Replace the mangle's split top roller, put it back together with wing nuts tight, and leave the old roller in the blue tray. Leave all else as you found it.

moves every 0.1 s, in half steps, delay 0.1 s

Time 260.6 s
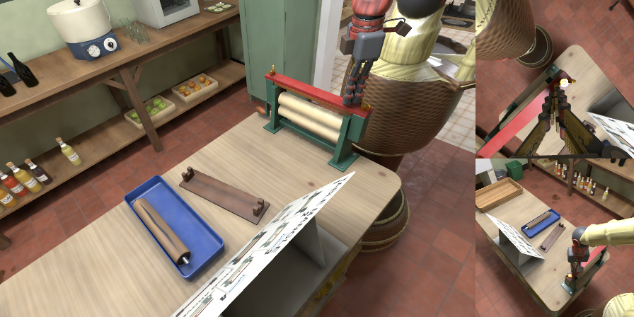C546 R567605400500600499502499400000e621466457

R576498463
R534498438
R492500432
R447498450
R426498476
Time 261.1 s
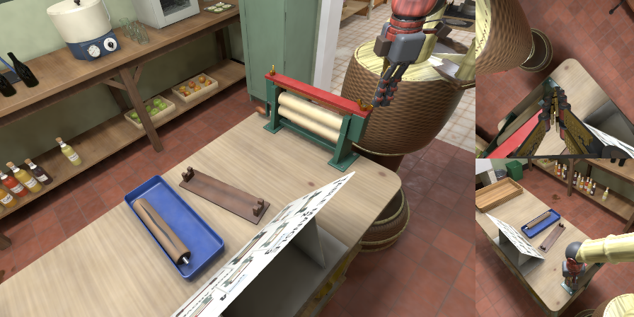C546 R581606391499600501502501400000e623466455

R446496496
R480496504
hold
hold
R505482504500500500540
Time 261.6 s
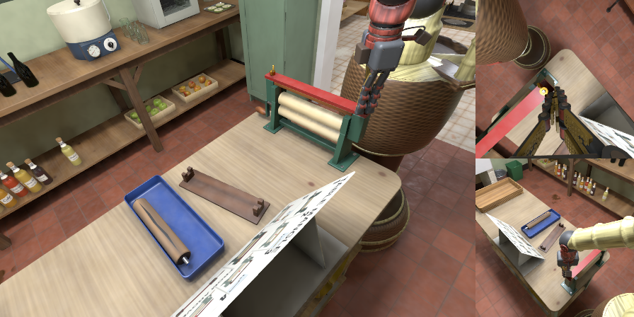C546 R570606387500600500502500400000e618467450

R503468503500496500540
R503466510500480500540
R507474517500460500540
R509486522500442500540
R510494525500432500540
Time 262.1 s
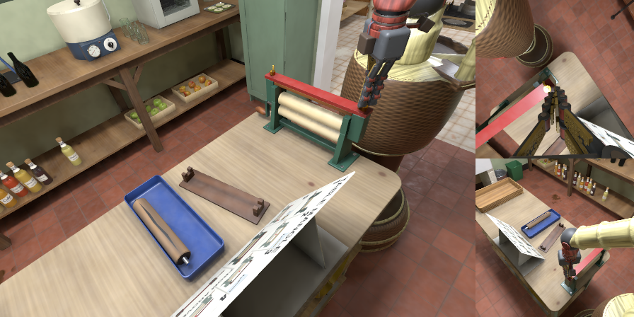C546 R571600389500600500517500401001e621466454

R509502522500440500540
R509506518500454500540
R505516510500474500500
R502526505
R501530503
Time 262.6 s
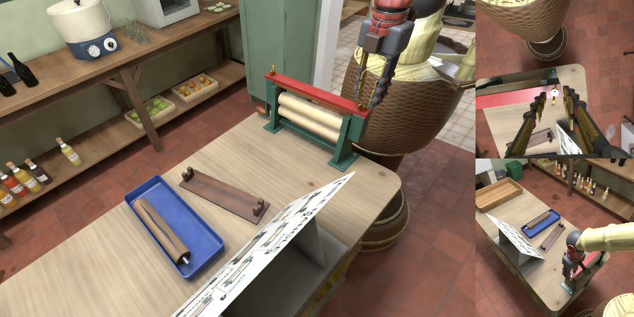C546 R573602393500600500559500419042e622466456

R501524503
R503512503
hold
hold
hold
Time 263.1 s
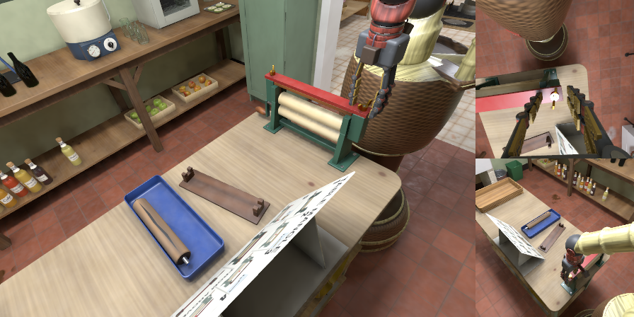C546 R573607393500600500559500419056e620467453

hold
hold
hold
R500498500
hold
hold
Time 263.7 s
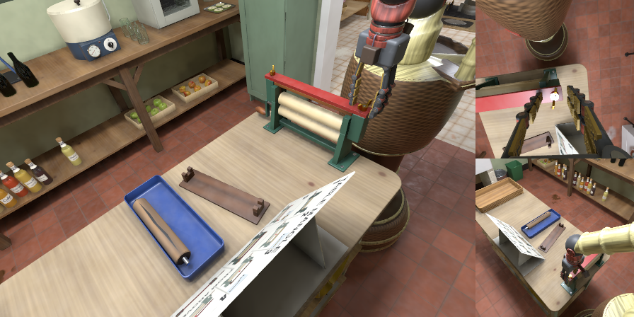C546 R573607393500600500559500419056e620467453

hold
R503496503500500500460
R503496503500500500460
R501496503500500500460
hold
hold
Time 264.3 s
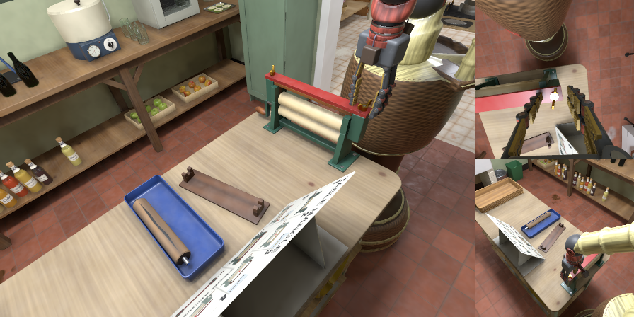C546 R573607393500600500559500419056e620467453

R501498503500500500460
R501498503500500500460
R501496503498500499463
hold
hold
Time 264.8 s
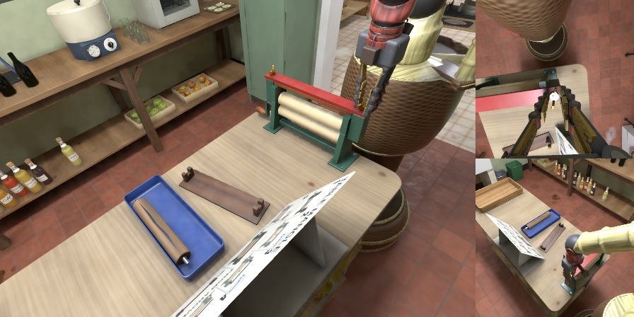C546 R572607393500600500559500419020e620467453

hold
hold
R504496501500506500500
R504496501500538500500
R503496503502574501500
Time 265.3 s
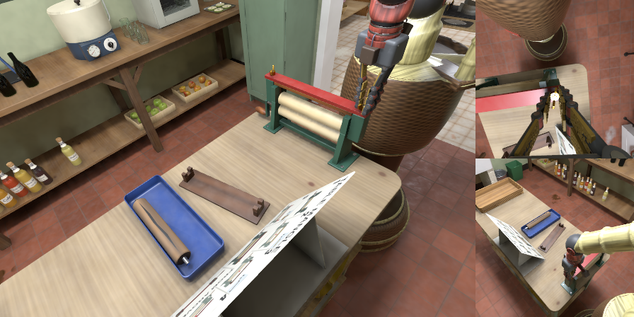C546 R572607393500600500558500418017e620467453

R504496501502590501500
R504496501499594502500
R504496501499596502500
R502496501500596500500
R502496501500596500500
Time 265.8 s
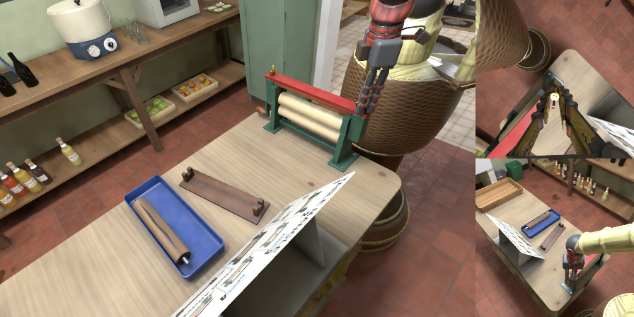C546 R572607393499600500485500401017e620467453

R503496499500596500500
R500496500500592500500
R500496500500588500500
R499496502499582502500
R500496500499572502500
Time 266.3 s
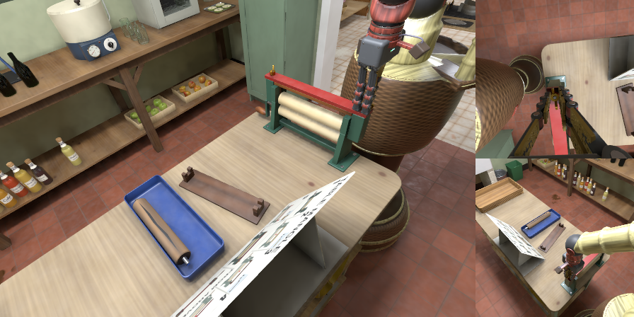C546 R573607393501600500417501444017e620467453

R500496500499562502500
R500496500499554502500
R500496500499536504500
hold
R501496503499508504500
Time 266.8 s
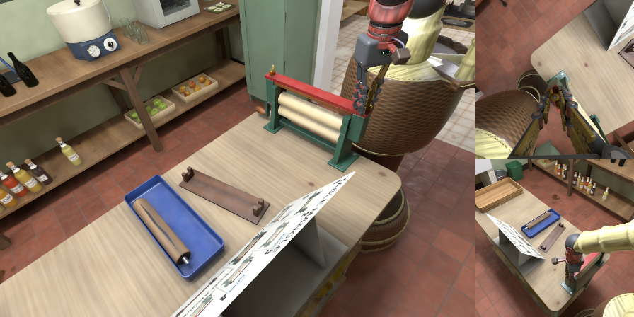C546 R573607393502600501401502487017e619467452

hold
R501496503499506504540
R501496503499506504540
R501496503499506504540
R501496503499506504540
R501496503499504502539
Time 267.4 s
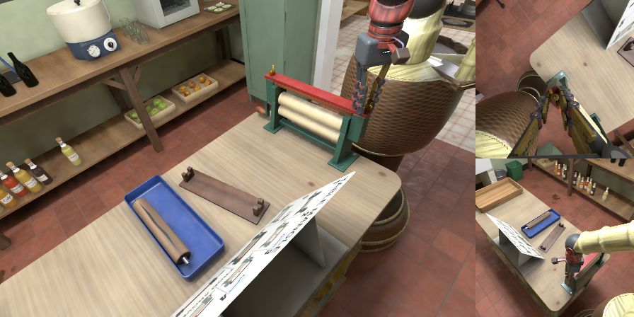C546 R573607393501600500401501489024e619467453

hold
hold
hold
hold
hold
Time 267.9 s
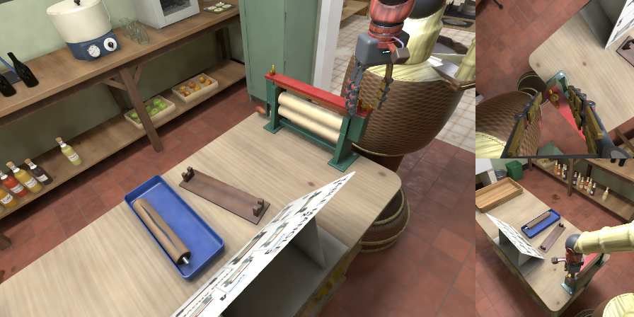C546 R572607393500600500400500491059e620467453

R501492503
R501470503
R502444505
R510424514
R519418524
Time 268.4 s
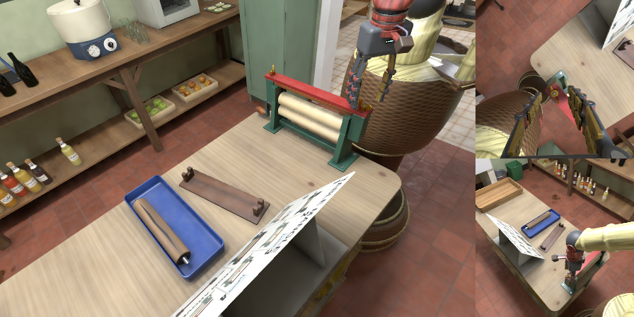C546 R573600393500600500400500491059e622466456

R531424538
R538434549
R537452547
R529468538
R516484520
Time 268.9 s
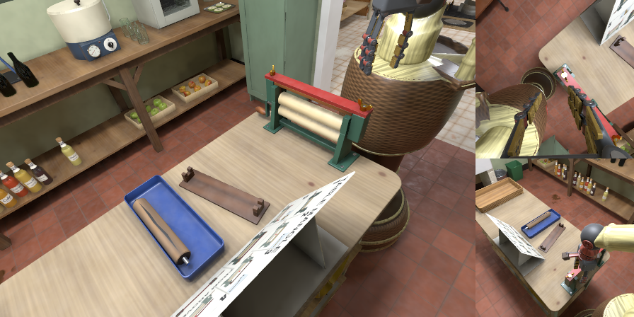C546 R581583403500600499400500491059e636463474

hold
R501498503
hold
hold
hold
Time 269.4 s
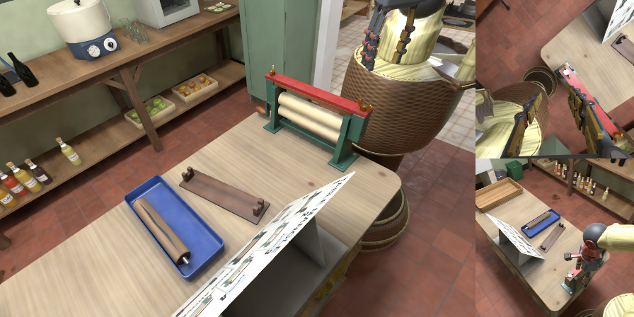C546 R582582405500600500400500491059e638463476

R502496505
R502496505
hold
R503498503
hold
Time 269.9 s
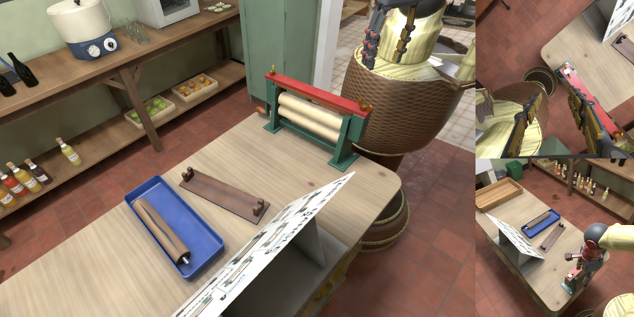C546 R582582405500600500400500491059e638463477

hold
hold
hold
hold
hold
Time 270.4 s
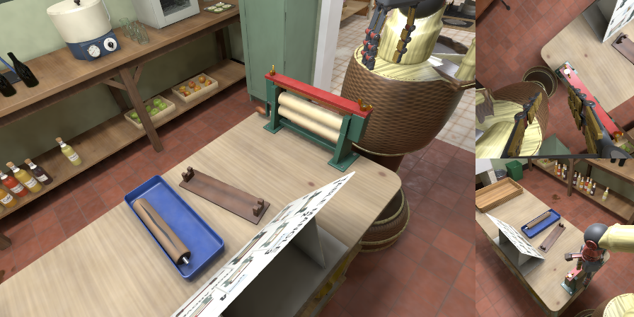C546 R582582405500600500400500491059e638463477

done
